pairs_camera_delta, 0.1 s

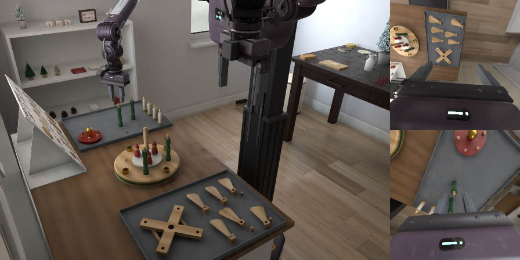R -333 -132 1435, -2 87 50, -94 -19 29, 36. L 99 -89 743, -2 87 50, 56 42 -71, 110. Base. Camera 747, 2 -87 -50

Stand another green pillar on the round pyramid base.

R: position x=+1 y=+4 z=+3 | L: position x=+0 y=+0 z=+0 rotation rx=+0.0 ry=+0.0 rz=+0.1 | base forward=+0 left=+0 turn_left=+0.0
